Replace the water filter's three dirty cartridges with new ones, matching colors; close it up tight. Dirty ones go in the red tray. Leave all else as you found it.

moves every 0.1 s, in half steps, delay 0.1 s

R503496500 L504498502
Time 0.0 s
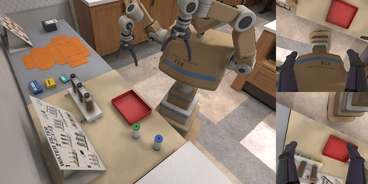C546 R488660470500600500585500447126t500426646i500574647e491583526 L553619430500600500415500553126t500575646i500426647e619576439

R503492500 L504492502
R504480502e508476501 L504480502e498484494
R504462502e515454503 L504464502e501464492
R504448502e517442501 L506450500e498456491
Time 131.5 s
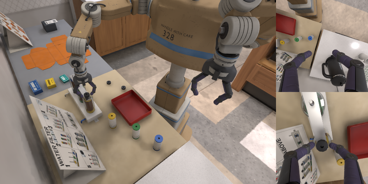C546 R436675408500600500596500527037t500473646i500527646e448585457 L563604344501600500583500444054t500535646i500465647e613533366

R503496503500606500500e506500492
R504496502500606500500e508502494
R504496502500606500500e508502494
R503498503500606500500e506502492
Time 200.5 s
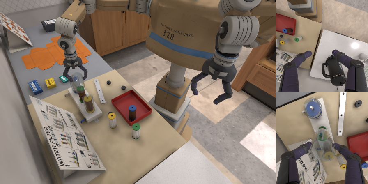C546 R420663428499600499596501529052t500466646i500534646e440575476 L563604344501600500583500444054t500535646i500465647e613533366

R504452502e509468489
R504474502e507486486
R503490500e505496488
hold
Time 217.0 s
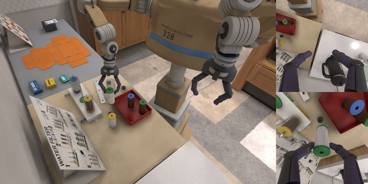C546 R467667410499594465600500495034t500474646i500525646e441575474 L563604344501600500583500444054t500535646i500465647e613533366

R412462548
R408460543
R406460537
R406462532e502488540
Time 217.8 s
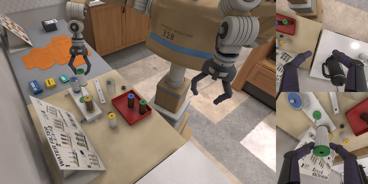C546 R426651428499594465600499495034t500474646i500525646e438571504 L563604344501600500583500444054t500535646i500465647e613533366

R482508507
R497514503
R504508502500502503500
hold
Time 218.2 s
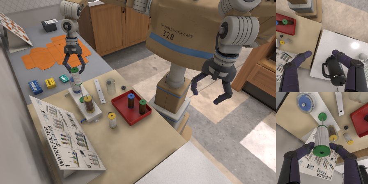C546 R420653429499594466600499495034t500474646i500525646e438572504 L563604344501600500583500444054t500535646i500465647e613533366

hold
R503496500
R503498500
R503500500
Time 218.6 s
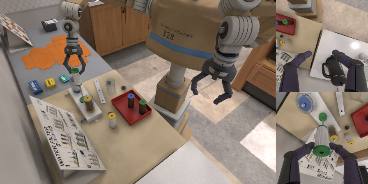C546 R420653429498594466600500494034t500474646i500525646e438572504 L563604344501600500583500444054t500535646i500465647e613533366

R504502499
R506502500
R506502500
R504500502
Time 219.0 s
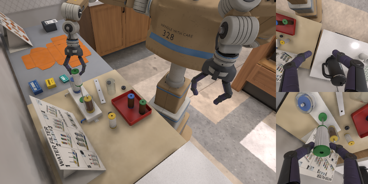C546 R421655429498594466600500494034t500474646i500525646e438573504 L563604344501600500583500444054t500535646i500465647e613533366

hold
hold
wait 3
R506496498
hold
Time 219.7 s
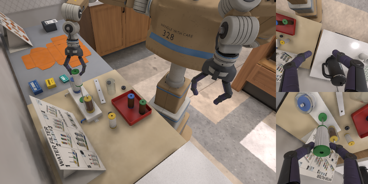C546 R421655429498594466600500494034t500474646i500525646e438573504 L563604344501600500583500444054t500535646i500465647e613533366

R506494500
hold
hold
R503500503
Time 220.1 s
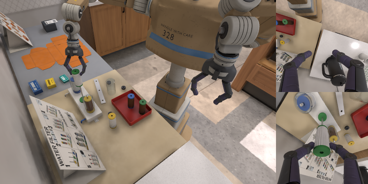C546 R421655429498594466600500494034t500474646i500525646e438573504 L563604344501600500583500444054t500535646i500465647e613533366

R503504503
R501506502
R503504500
hold
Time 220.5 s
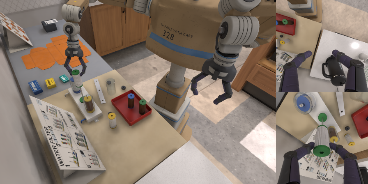C546 R421656429498594466600500494034t500474646i500525646e438573503 L563604344501600500583500444054t500535646i500465647e613533366

R504496502
hold
hold
R503502500
R503510500
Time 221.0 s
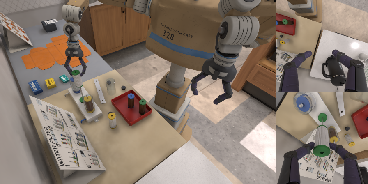C546 R421657429498594466600500494034t500474646i500525646e438574503 L563604344501600500583500444054t500535646i500465647e613533366

R504512502
R504510502
hold
R503498500
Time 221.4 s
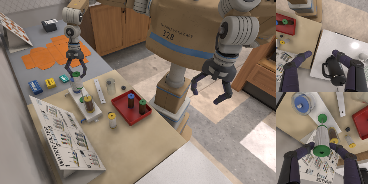C546 R421660429498594466600500494034t500474646i500525646e437575503 L563604344501600500583500444054t500535646i500465647e613533366

hold
hold
R504510502
R504528502
R501550502
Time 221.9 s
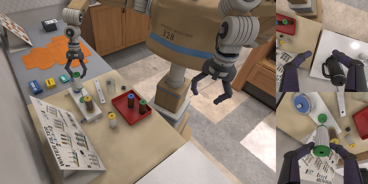C546 R421661429498594466600500494034t500474646i500525646e437575503 L563604344501600500583500444054t500535646i500465647e613533366

R503566500
R503574500
R503574503
R504558502
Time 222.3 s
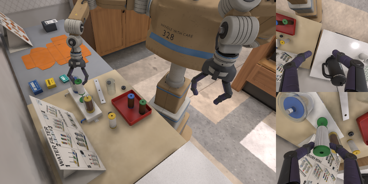C546 R421675429498594466600500494034t500474646i500525646e437582499 L563604344501600500583500444054t500535646i500465647e613533366

R503542500
R503528500
R503518500t500516495i500476491
Rt500506499i500491498
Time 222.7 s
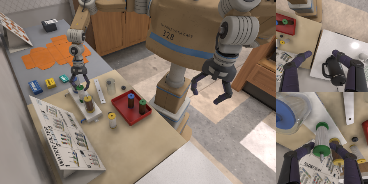C546 R421686429498594466600500494034t500474646i500525646e437587496 L563604344501600500583500444054t500535646i500465647e613533366

R503498500500498500500t500499500i500501500
Rt500497500i500503500
Rt500495500i500504500
Rt500491500i500509500
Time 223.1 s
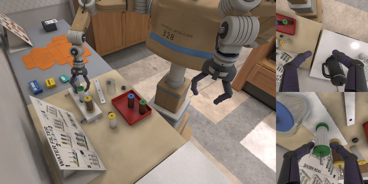C546 R421688429498594466600500495039t500471646i500527647e437588496 L563604344501600500583500444054t500535646i500465647e613533366

Rt500494500
Rt500497500i500505500
R503494503
R503482503
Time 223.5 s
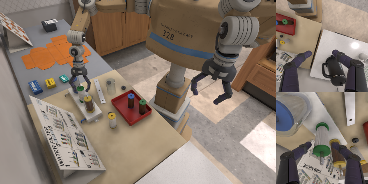C546 R421688429499594466600500495054t500464646i500535647e437588496 L563604344501600500583500444054t500535646i500465647e613533366

R504466502
R508440504
R514420507503500500500
R532428520510500499500
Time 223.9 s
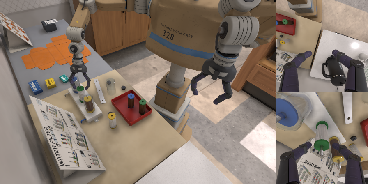C546 R421681429498594465600500495054t500464646i500535647e437585499 L563604344501600500583500444054t500535646i500465647e613533366

R557452533516500500500t500494500i500506500
R574486545518500500500t500491500i500509500
R585512551521500498500
R590524555523500496500e499498480
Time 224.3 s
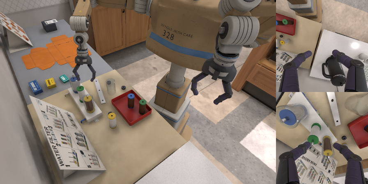C546 R434672437498597476600501495066t500458646i500541647e437580503 L563604344501600500583500444054t500535646i500465647e613533366

R590528555523500499500e498498470
R588526554523500499500
R584524550521500498500
R569520541517500499500
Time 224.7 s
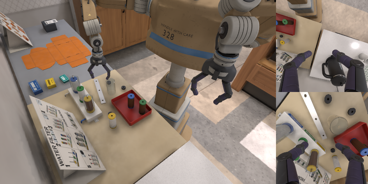C546 R451677448499599490600501494071t500456646i500544647e437580499 L563604344501600500583500444054t500535646i500465647e613533366

R550516531513500500500
R530512517507500499500
R515510508
R505506503502500499500
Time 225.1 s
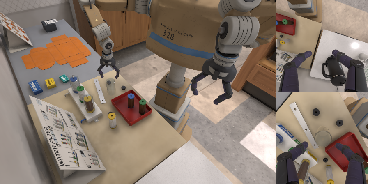C546 R462682454499600499600501494071t500456646i500544647e437582492 L563604344501600500583500444054t500535646i500465647e613533366

hold
hold
hold
R503506500
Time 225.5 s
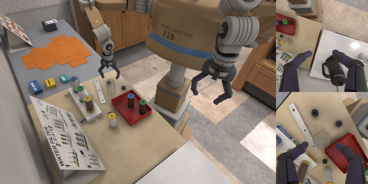C546 R462683455500600500600500494071t500456646i500544647e437583491 L563604344501600500583500444054t500535646i500465647e613533366

R503520500
R503536500e500530494
R503548503e503542495
R501544502e504532492
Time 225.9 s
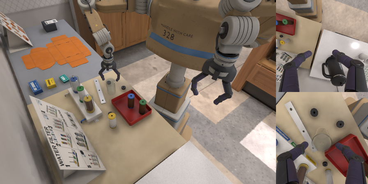C546 R462689455500600500600500494071t500456646i500544647e437587490 L563604344501600500583500444054t500535646i500465647e613533366

R501534502t500506500i500494500
R504524502t500512500i500488500
R504518502t500512500i500488500
Rt500506499i500491499
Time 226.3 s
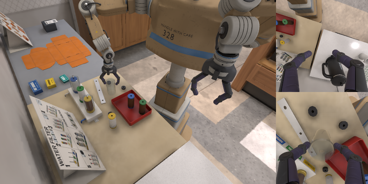C546 R462697455500600500600500494057t500463646i500537647e438592489 L563604344501600500583500444054t500535646i500465647e613533366

R503500500t500511498i500482496
Rt500519495i500470491
Rt500521495i500468491
Rt500524494i500466490
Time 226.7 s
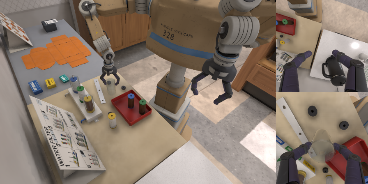C546 R462697455500600500600500494052t500465646i500534646e438593489 L563604344501600500583500444054t500535646i500465647e613533366

R501490502i500467490
R501480502
R503464500t500523494
R503454500
R504460502
